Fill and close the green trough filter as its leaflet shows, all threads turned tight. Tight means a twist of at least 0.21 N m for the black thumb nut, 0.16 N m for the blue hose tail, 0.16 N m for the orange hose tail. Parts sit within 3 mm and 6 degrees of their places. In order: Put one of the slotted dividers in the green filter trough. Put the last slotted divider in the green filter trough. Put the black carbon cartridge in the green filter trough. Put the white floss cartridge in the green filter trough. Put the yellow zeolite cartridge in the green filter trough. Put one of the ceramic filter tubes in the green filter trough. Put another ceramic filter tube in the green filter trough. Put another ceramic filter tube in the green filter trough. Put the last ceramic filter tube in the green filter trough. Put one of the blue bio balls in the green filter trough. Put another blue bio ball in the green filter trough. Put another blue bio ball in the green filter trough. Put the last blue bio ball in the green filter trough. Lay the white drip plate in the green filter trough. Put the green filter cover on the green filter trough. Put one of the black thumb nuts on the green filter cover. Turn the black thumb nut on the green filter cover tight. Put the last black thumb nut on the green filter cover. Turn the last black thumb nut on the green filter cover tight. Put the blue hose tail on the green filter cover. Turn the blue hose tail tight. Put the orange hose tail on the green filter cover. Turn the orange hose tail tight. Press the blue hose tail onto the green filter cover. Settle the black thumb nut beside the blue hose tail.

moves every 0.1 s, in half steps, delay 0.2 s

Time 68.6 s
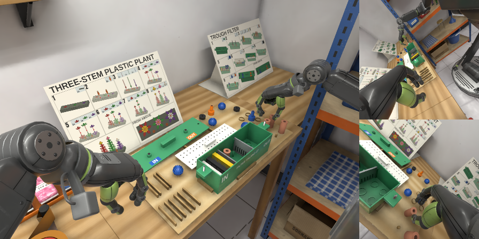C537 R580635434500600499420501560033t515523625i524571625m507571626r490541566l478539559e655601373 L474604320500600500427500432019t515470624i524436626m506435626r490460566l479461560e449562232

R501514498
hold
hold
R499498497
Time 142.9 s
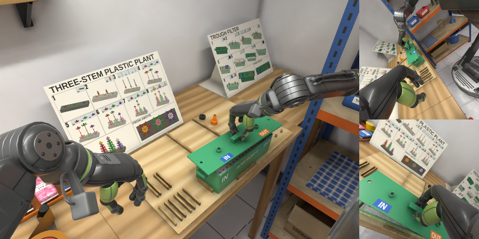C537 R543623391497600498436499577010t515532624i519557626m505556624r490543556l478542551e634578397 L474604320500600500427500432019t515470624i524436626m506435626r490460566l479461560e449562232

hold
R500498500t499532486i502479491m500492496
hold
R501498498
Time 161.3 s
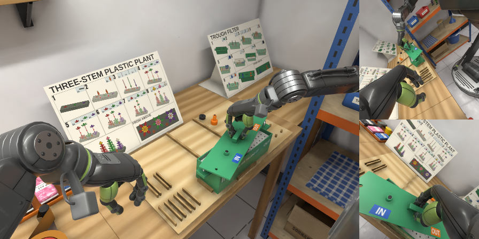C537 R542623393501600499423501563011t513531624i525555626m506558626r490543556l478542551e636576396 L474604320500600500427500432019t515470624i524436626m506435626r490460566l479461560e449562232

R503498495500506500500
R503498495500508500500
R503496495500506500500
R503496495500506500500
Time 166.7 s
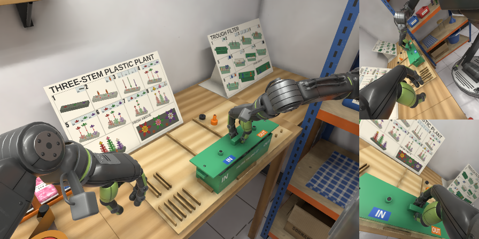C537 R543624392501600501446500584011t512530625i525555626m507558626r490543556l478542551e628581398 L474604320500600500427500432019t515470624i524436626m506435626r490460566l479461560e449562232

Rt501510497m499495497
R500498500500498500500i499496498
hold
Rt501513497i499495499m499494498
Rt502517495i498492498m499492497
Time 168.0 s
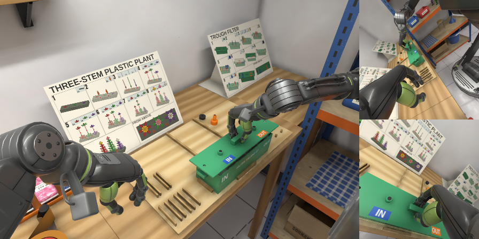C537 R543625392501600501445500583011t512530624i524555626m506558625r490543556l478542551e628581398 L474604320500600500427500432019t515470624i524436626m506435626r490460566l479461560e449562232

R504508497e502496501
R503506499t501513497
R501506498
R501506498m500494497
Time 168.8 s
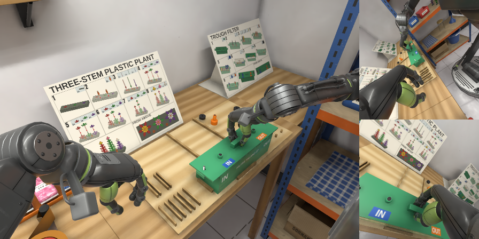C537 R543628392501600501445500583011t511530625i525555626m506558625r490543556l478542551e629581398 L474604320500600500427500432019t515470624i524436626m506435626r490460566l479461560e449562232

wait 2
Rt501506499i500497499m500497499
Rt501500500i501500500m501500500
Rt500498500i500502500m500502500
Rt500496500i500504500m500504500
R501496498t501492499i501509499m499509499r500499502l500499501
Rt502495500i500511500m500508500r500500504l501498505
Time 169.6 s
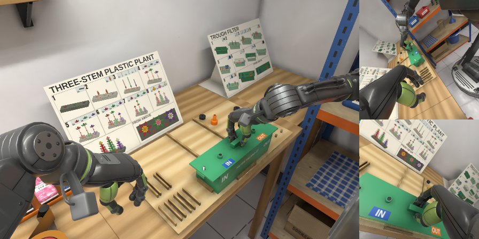C537 R543628392501600501445500583014t512529625i525556626m506559626r490543556l478542551e629581398 L474604320500600500427500432019t515470624i524436626m506435626r490460566l479461560e449562232

Rt503500500i499508500m500505500r500499504l500499503
Rr500497504l501498506
R501496498r500498504
R501478498r500498504
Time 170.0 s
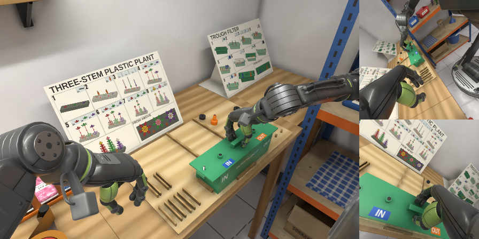C537 R543628392501600501445500583029t513523625i525567626m506568625r490542560l478540554e629581398 L474604320500600500427500432019t515470624i524436626m506435626r490460566l479461560e449562232

R501458498r500500502l500500502
R503450499r500500502
R503456499t500501500
R501472498r500500502
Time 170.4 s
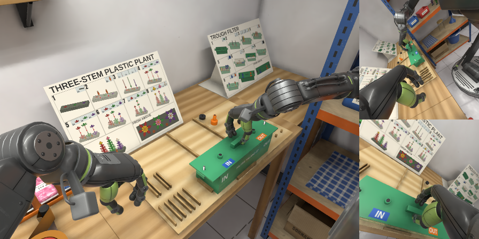C537 R543623392501600501445500583027t515526625i524567626m506568625r490540564l479539558e628580398 L474604320500600500427500432019t515470624i524436626m506435626r490460566l479461560e449562232

hold
hold
hold
Rt500499500i500502500
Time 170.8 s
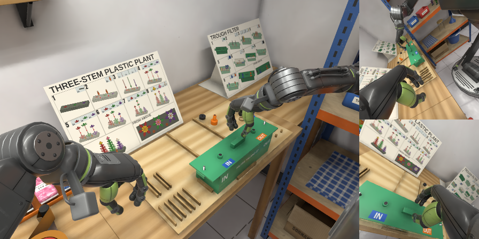C537 R543617392501600501445500583026t515526625i524567626m506568625r490540566l479539559e627578399 L474604320500600500427500432019t515470624i524436626m506435626r490460566l479461560e449562232

Rt500491501i500511502m500506501r500499505l500499501
Rt500477501i499523502m500519502r499503526l501498515
Rt501471500i498532499m499526502r496528550l499510538
Rt501471498i497524498m498528500r495561548l494542547
R503498499t500481497i498515497m498520498r497558528l492564528
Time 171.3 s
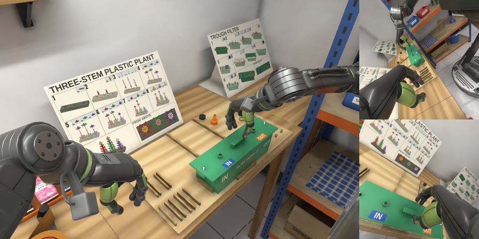C537 R543617392501600501445500583044t515518626i524579628m506575626r490538575l479537563e627578399 L474604320500600500427500432019t515470624i524436626m506435626r490460566l479461560e449562232

Ri499506498m499513498r501540505
Rr502516498l499525494
Rr501508499l500509496
Rl500505497
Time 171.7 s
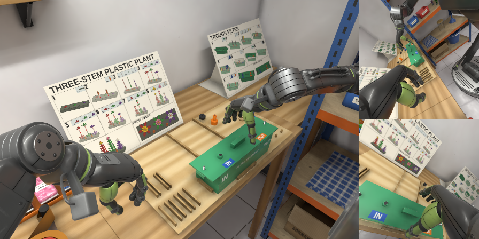C537 R543617392501600501445500583096t515489623i521604625m504604626r486599623l472595607e628578399 L474604320500600500427500432019t515470624i524436626m506435626r490460566l479461560e449562232

R504494514500502500500t500516501i500489500m500488499r500488500l500495503
R509486539499506502500r500488500
R515490560499508502500t500514501i500489500m500488500r500489500
R520502577500510500500t500511500i500490500m500487501r500489500l501489504
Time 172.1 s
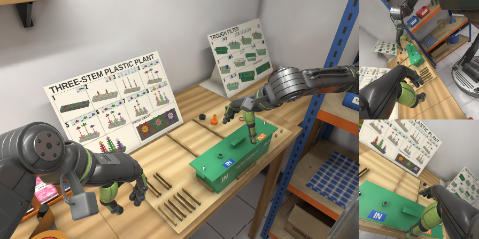C537 R543617393502600501445500584096t515491624i521601626m504604625r487604622l472602603e628578399 L474604320500600500427500432019t515470624i524436626m506435626r490460566l479461560e449562232

R521514584500512500500t500513500i500488500m500487500r500489500l500489502
R521518584502512501500t500512500i500489500m500488500r500489500l500488501
R521520584502512501500t500509500i500489500m500489500r500488500l500491499
R520522581502512501500t500506499i500497500m500498500r500493500e511492497
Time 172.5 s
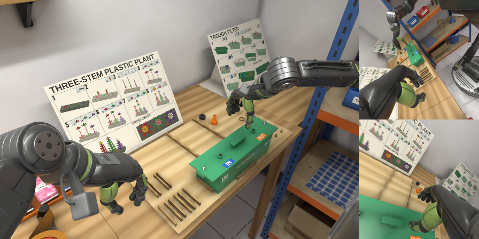C537 R546618408501600499452501588060t515510625i521585626m504586626r488587622l473588610e634575397 L474604320500600500427500432019t515470624i524436626m506435626r490460566l479461560e449562232

R520522581502512501500t500501500i500496500m500496500l500496500e505494498
R520520581502510501500t500504499i500496499m500497499r500497500
R520520581500510500500t501515497i500489498m500493499
R520520581500512500500t500504500i500498500m500499500
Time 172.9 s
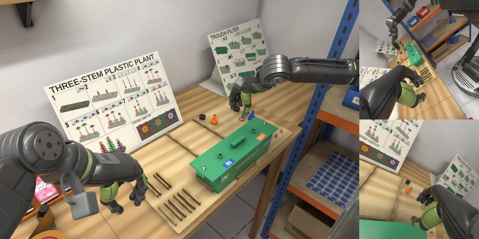C537 R550623427501600500459500591043t515519624i521577626m504578625r488577622l473578609e637574396 L474604320500600500427500432019t515470624i524436626m506435626r490460566l479461560e449562232

R520520581502512501500t500496501i500503501m500500501
R520522581502512501500i500505501
R518524580502512501500
R516526579502512501500
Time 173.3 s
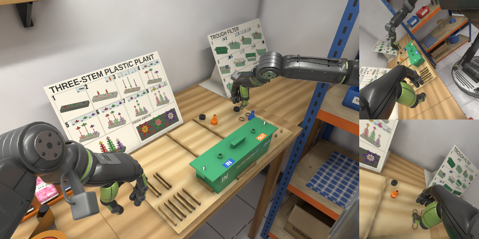C537 R554628445501600499467501594033t515525624i521572625m504574625r488575622l473577609e635576397 L474604320500600500427500432019t515470624i524436626m506435626r490460566l479461560e449562232

R517530570502510501500
R514536555502508501500
R508532536
R504514514
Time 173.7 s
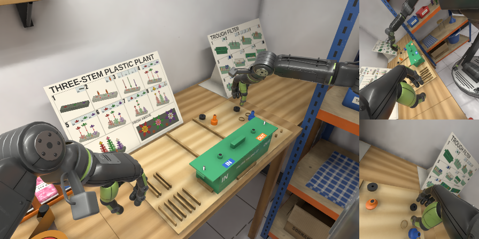C537 R558634462501600499475501597040t515520624i521574625m504574626r488575622l473577609e630579398 L474604321500600500427500432019t515470624i524436626m506435626r490460566l479461560e449562232

R502502501
hold
hold
hold
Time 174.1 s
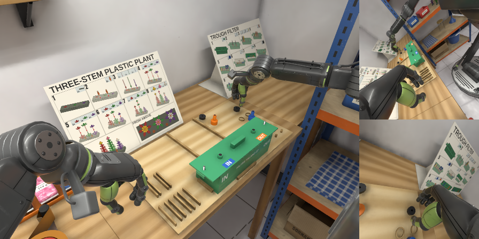C537 R559639467500600500477500597040t515520624i521574625m504574626r488575622l473577609e627581398 L474604321500600500427500432019t515470624i524436626m506435626r490460566l479461560e449562231

R499496497
R497496496
hold
hold
hold
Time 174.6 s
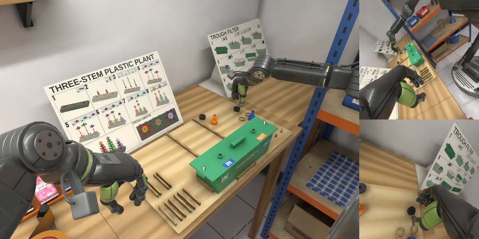C537 R558639467500600500477500597040t515520624i521574625m504574626r488575622l473577609e627581398 L474604320500600500427500432019t515470624i524436626m506435626r490460566l479461560e449562232

R501522503
R502544505
R501548503
R500536500e488508501
R501518498
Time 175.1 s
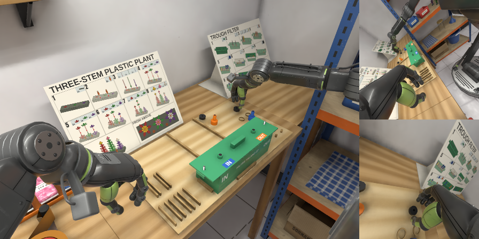C537 R558644468500600500477500597040t515520624i521574625m504574626r488575622l473577609e626583398 L474604320500600500427500432019t515470624i524436626m506435626r490460566l479461560e449562232

hold
hold
hold
Rt500506500i500495500m500494500r500494500l500495500
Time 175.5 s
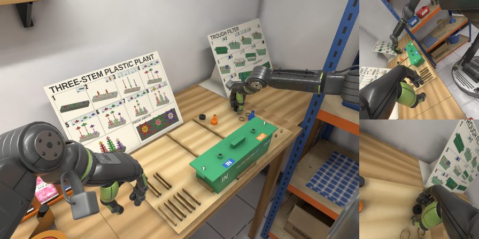C537 R558649468500600500477500597040t515520624i521574625m504574626r488575622l473577609e625584398 L474604320500600500427500432019t515470624i524436626m506435626r490460566l479461560e449562232

hold
Rt500506500i500495500m500494500r500494500l500495500
Rt500505500i500495500m500494500r500494500l500495500
Rt500504500i500495500m500494500r500494500l500495500
Rt500504500i500495500m500494500r500494500l500495500
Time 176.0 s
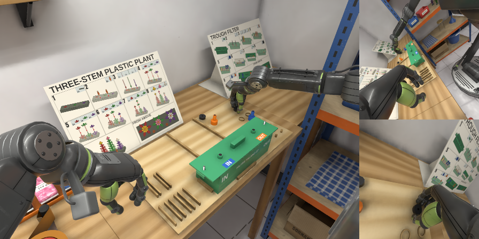C537 R558649468500600500477500597029t515525624i521569625m504569626r488569622l473572609e625584398 L474604320500600500427500432019t515470624i524436626m506435626r490460566l479461560e449562232

Rt499500500i500495500m500499499r500494500l500495500
Rt500505499i500498500m500498499l500494500
Rt501512497i500496499m500497499
Rt502517495i500494498m500496499
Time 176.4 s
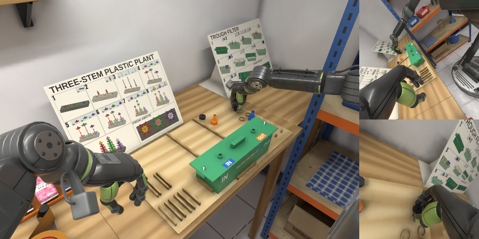C537 R558649468500600500477500597023t515527625i521565626m504564626r488562622l472566609e625584398 L474604320500600500427500432019t515470624i524436626m506435626r490460566l479461560e449562232

R500494496t501513497i500495498
R499474490500490500500t501512497i500492498m500494498r500498500l500498500
R495454479500474500500m500493498
R489452458500446500500
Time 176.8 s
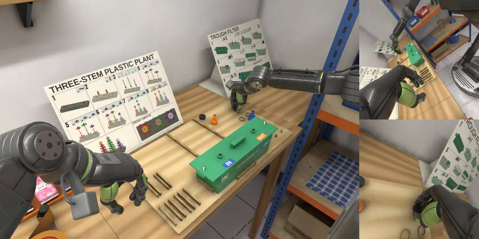C537 R558649468500600500477500597020t515530624i521565626m504564626r488559622l472561609e625584398 L474604320500600500427500432019t515470624i524436626m506435626r490460566l479461560e449562232

R483462439498420499500
R481468431498408499500t501513497
R480472432499408502500t501516495i499491497
R480474432499408502500t501518495i499490497m501493497
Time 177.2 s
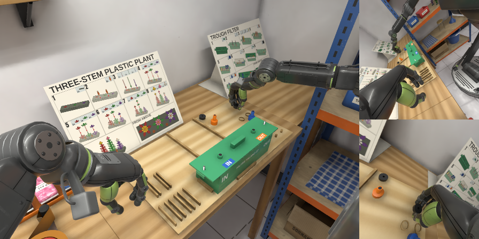C537 R556640460501600500443501582020t516529624i522565626m504564626r488557622l472559609e633579397 L474604320500600500427500432019t515470624i524436626m506435626r490460566l479461560e449562232

R480474432499408502500
R487474436497406501500t501517495
R496474444497402501500
R508474452497402501500
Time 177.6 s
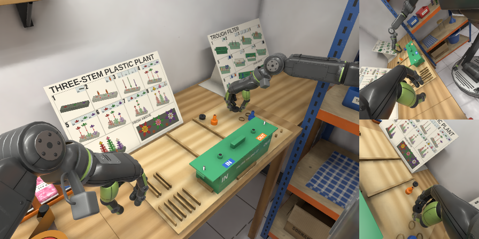C537 R552635446501600500404501528020t516529624i521564626m504563626r488557622l472559609e636577396 L474604320500600500427500432019t515470624i524436626m506435626r490460566l479461560e449562232

R516474461497402501500e448498517
R522472468497402501500
R525472470498402499500
R528472470498402499500
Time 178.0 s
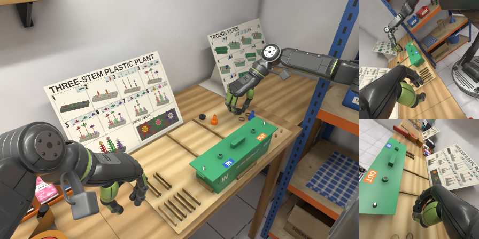C537 R553630436500600500409500458020t516529624i521564626m504564626r488557622l472559609e629578399 L474604321500600500427500432019t515470624i524436626m506435626r490460566l479461560e449562232

R527472471498402499500
R527474471499402497500e443478513
R525474470499404497500e457458513
R526472473499408497500e472444510
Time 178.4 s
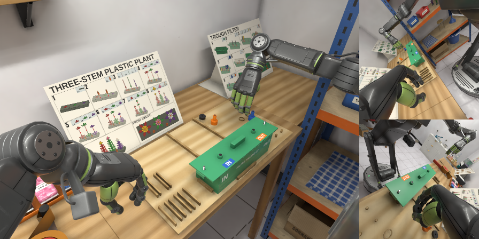C537 R559624430499600500460499408020t516529624i521564626m504564626r488557622l472559609e617577401 L474604321500600500427500432019t515470624i524436626m506435626r490460566l479461560e449562232

R525474475499414497500e479432509
R524476477499416497500e486428506
R527474476499410497500e490430501 Le498498504
R526476473499406497500e499438497
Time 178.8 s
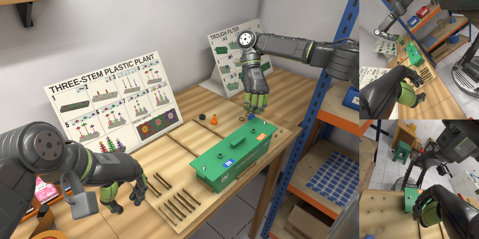C537 R564619425500600500527500404020t516529624i521564626m504564626r488557622l472559609e612565403 L474604320500600500427500432019t515470624i524436626m506435626r490460566l479461560e449562231

R526488473499406497500e506458497
R521506477498420499500e506470497
R516534483498446499500e501486498
R509542491500472500500
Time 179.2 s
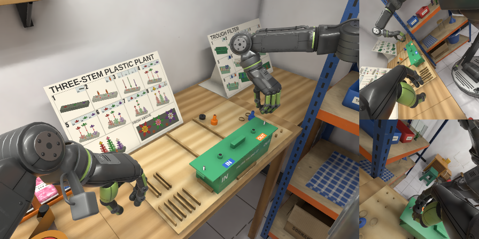C537 R569615420501600500581499442020t516529624i521564626m504564626r488557622l472559609e612553403 L474604320500600500427500432019t515470624i524436626m506435626r490460566l479461560e449562231

R504524497500488500500
hold
hold
hold
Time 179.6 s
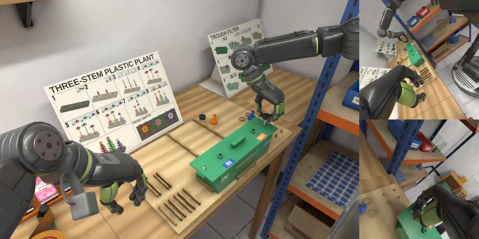C537 R572622418502600500594498466020t516529624i521564626m504564626r488557622l472559609e613552403 L474604320500600500427500432019t515470624i524436626m506435626r490460566l479461560e449562232

R501504498
R500512500e496520503
R500516500
R500512500
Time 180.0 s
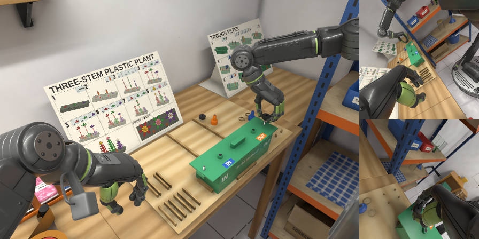C537 R571623418502600500594498466020t516529624i521564626m504564626r488557622l472559609e613552403 L474604320500600500427500432019t515470624i524436626m506435626r490460566l479461560e449562232

R501506498
R501500498
hold
Rt500512497i499492498m500494498
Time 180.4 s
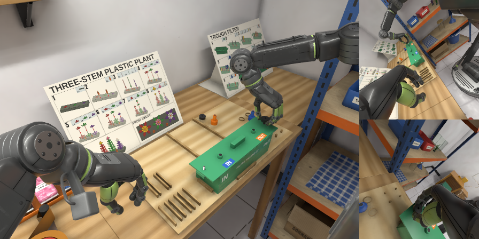C537 R571625418502600500594498466020t515529624i521564626m504564626r488557622l472559609e613555403 L474604320500600500427500432019t515470624i524436626m506435626r490460566l479461560e449562232

hold
R501502498
R501508498500508500500
R501506498502548501500
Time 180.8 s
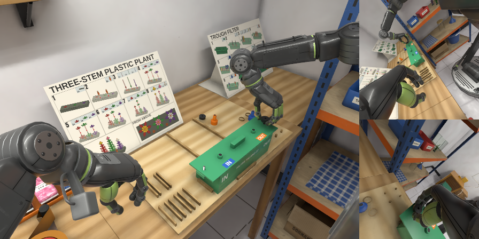C537 R571625418502600500594498466020t515529625i521565626m504564626r488557622l472559609e613555403 L474604320500600500427500432019t515470624i524436626m506435626r490460566l479461560e449562232

R503500499502592501500
R503498499501614503500t501513496i500491497
R504500497501616503500t501515496i500490497e540512494
R504500497502618501500t501517495i500489497m501493497
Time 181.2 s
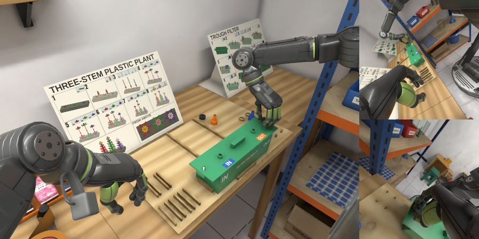C537 R572626418502600500570499428020t515529625i521565626m504564626r488557622l472559609e614557403 L474604320500600500427500432019t515470624i524436626m506435626r490460566l479461560e449562232

R504498497500616500500
R504498497500618500500i499490497e584502479 Le498500504
R504498497502616501500
R505498496502618501500
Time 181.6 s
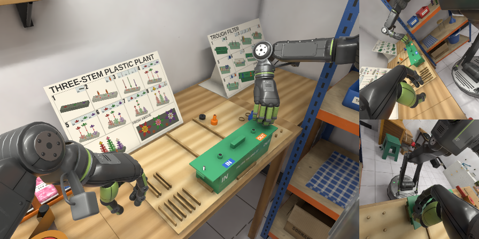C537 R572626418501600499490499401020t515529624i522564626m504564626r488557622l472559609e626560401 L474604320500600500427500432019t515470624i524436626m506435626r490460566l479461560e449562232

R503498495502618501500
R502500496502612501500
R502500496502608501500t503517495m500492497
R502498496502596501500
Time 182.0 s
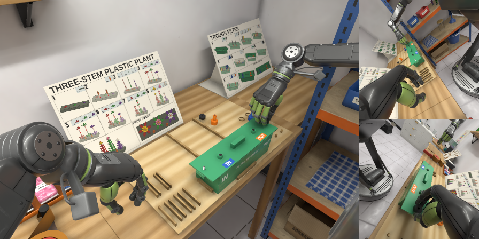C537 R572626417501600499417501444020t514530624i521564625m504565626r488557622l472559609e646561393 L474604320500600500427500432019t515470624i524436626m506435626r490460566l479461560e449562232

R502498496502582501500
R502500496503574499500
R502500496503570499500
R502500496503570499500
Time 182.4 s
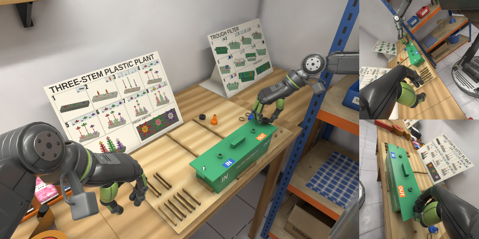C537 R572626417501600499400501509020t514530624i521564626m504565626r488557622l472559609e660562384 L474604320500600500427500432019t515470624i524436626m506435626r490460566l479461560e449562232

R502500496503570499500
R502500496501570498500t504516495
R500498496501572498500
R499498497503576499500
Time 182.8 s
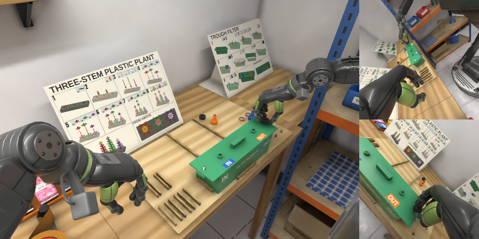C537 R571627417500600499418501557020t514530624i521564626m504565626r488557622l472559609e663562380 L474604320500600500427500432019t515470624i524436626m506435626r490460566l479461560e449562232

R499498497503582499500e454492539 Le498500499
R499498497501596498500
R496498498501606498500e405488567 Le498500499
R496498500501614498500
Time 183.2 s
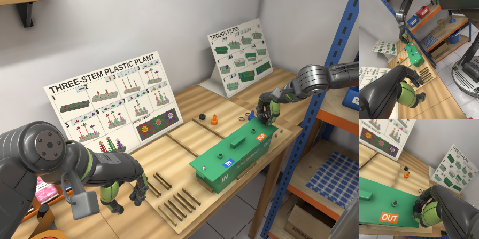C537 R571627417500600499464501593020t516530624i521564626m504564626r488557622l472559609e658561385 L474604320500600500427500432019t515470624i524436626m506435626r490460566l479461560e449562232

R498498499502616496500e380492558 Le499500502
R498498499502618496500
R498498499502618496500
R498498499499618497500e412502523
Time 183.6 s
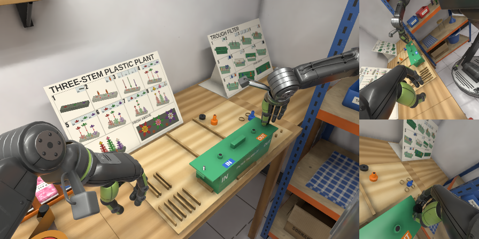C537 R571627417499600500545501589019t515530624i521564625m504564626r488557622l472559609e637560398 L474604320500600500427500432019t515470624i524436626m506435626r490460566l479461560e449562232

R498498499499604497500e426476515 Le498498499
R498498499501564498500
hold
R497496496500502500500
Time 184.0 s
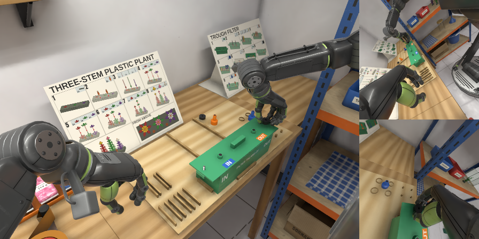C537 R571627418501600500595499530019t515530624i521564625m504565626r488557622l472559609e619558403 L474604321500600500427500432019t515470624i524436626m506435626r490460566l479461560e449562232

hold
R498498499t501511497i499492498m500494498
R501496498t500503499i500498499m500498499e496488500
R501496498500486500500t500499500i500501500m500501500r500501500l500501500e498478499
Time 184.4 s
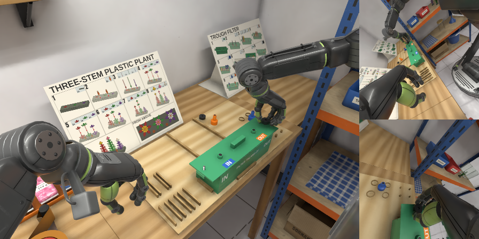C537 R571627418501600500597499525019t516530624i521564625m504565626r488557622l472559609e618558403 L474604320500600500427500432019t515470624i524436626m506435626r490460566l479461560e449562232

R501494498500446500500t500497500i500504500m500504500r500504500l500504500
R502492496500406500500t500495500i500505500m500505500r500507500l500507500e546482491
R502492496500386500500t499493500i500506500m500506500r500514500l500509500
R502494496500382500500t499495500i500503500r500511500l500510500
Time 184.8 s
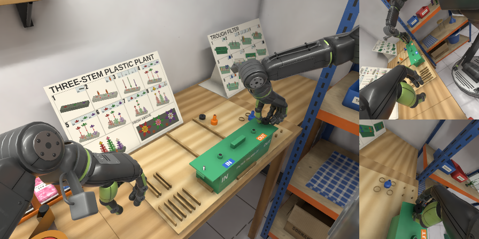C537 R571626418500600500587500550025t516528624i521567626m504568626r488559622l472562609e619555403 L474604320500600500427500432019t515470624i524436626m506435626r490460566l479461560e449562232

R502496496501384498500m500501500
R502498496500384500500
R504498497500388500500m500499499l500502500
R504498497500392500500
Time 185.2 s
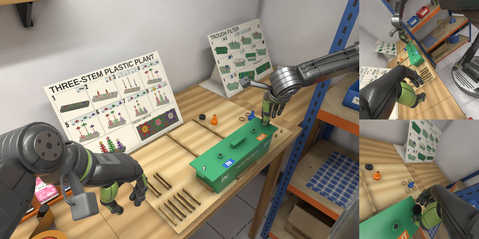C537 R571626417501600499518500598035t515522624i521572626m504572626r488572622l472572609e637554397 L474604320500600500427500432019t515470624i524436626m506435626r490460566l479461560e449561231

R504498497502404501500t500501500
R504496500501416503500
R503498499499422502500
R503500499497424501500
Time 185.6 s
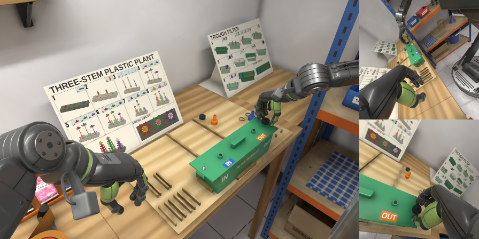C537 R571626417501600500445501583034t515522624i521571626m504571625r488572622l472574609e658560385 L474604320500600500427500432019t515470624i524436626m506435626r490460566l479461560e449561232

R503498499499428502500
R504498500500430500500
R504498500500430500500
R502496501500428500500
